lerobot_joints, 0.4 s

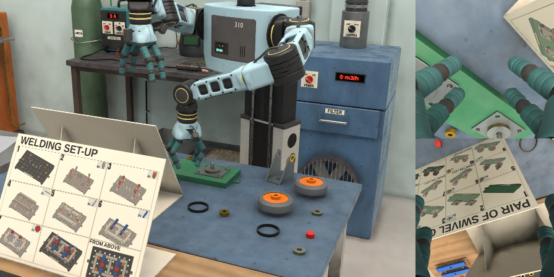R joints 101 -19 -62 24 -108 109 133, 549 56 1184, 0 0 -100, 0 100 0, 112, tips 19 -66 131, 19 66 131, -19 66 131, -19 -66 131. L joints 83 33 -108 105 -100 67 48, 408 81 891, -2 -7 -100, 89 -45 1, 43, tips 19 30 131, 19 -29 131, -19 -29 131, -19 30 131. Torso joints 769. Base. Camera 1463 1202 1495, -68 -66 -33, -70 71 1
{"right_j1.pos": 100.6, "right_j2.pos": -19.2, "right_j3.pos": -62.4, "right_j4.pos": 24.3, "right_j5.pos": -108.3, "right_j6.pos": 108.8, "right_j7.pos": 132.8, "right_grip.pos": 100, "right_thumb_x.pos": 18.6, "right_thumb_y.pos": -65.8, "right_thumb_z.pos": 131.2, "right_index_x.pos": 18.6, "right_index_y.pos": 65.7, "right_index_z.pos": 131.2, "right_middle_x.pos": -18.6, "right_middle_y.pos": 65.7, "right_middle_z.pos": 131.2, "right_ring_x.pos": -18.6, "right_ring_y.pos": -65.7, "right_ring_z.pos": 131.2, "left_j1.pos": 83.0, "left_j2.pos": 33.0, "left_j3.pos": -108.2, "left_j4.pos": 105.4, "left_j5.pos": -99.8, "left_j6.pos": 67.3, "left_j7.pos": 47.7, "left_grip.pos": 38, "left_thumb_x.pos": 18.6, "left_thumb_y.pos": 29.7, "left_thumb_z.pos": 130.8, "left_index_x.pos": 18.6, "left_index_y.pos": -29.3, "left_index_z.pos": 130.8, "left_middle_x.pos": -18.6, "left_middle_y.pos": -29.1, "left_middle_z.pos": 130.8, "left_ring_x.pos": -18.6, "left_ring_y.pos": 29.6, "left_ring_z.pos": 130.7, "t1.pos": 769.4, "forward.pos": 0.0, "left.pos": 0.0, "turn_left.pos": 0.0}

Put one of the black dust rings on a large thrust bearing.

{"right_j1.pos": 100.6, "right_j2.pos": -19.1, "right_j3.pos": -62.4, "right_j4.pos": 24.1, "right_j5.pos": -108.3, "right_j6.pos": 108.8, "right_j7.pos": 132.6, "right_grip.pos": 100, "right_thumb_x.pos": 18.6, "right_thumb_y.pos": -65.8, "right_thumb_z.pos": 131.2, "right_index_x.pos": 18.6, "right_index_y.pos": 65.7, "right_index_z.pos": 131.2, "right_middle_x.pos": -18.6, "right_middle_y.pos": 65.7, "right_middle_z.pos": 131.2, "right_ring_x.pos": -18.6, "right_ring_y.pos": -65.7, "right_ring_z.pos": 131.2, "left_j1.pos": 82.1, "left_j2.pos": 45.3, "left_j3.pos": -108.9, "left_j4.pos": 98.3, "left_j5.pos": -98.8, "left_j6.pos": 66.0, "left_j7.pos": 42.3, "left_grip.pos": 39, "left_thumb_x.pos": 18.6, "left_thumb_y.pos": 29.9, "left_thumb_z.pos": 130.8, "left_index_x.pos": 18.6, "left_index_y.pos": -29.6, "left_index_z.pos": 130.8, "left_middle_x.pos": -18.6, "left_middle_y.pos": -29.4, "left_middle_z.pos": 130.9, "left_ring_x.pos": -18.6, "left_ring_y.pos": 29.9, "left_ring_z.pos": 130.8, "t1.pos": 769.3, "forward.pos": 0.0, "left.pos": -0.1, "turn_left.pos": 0.0}
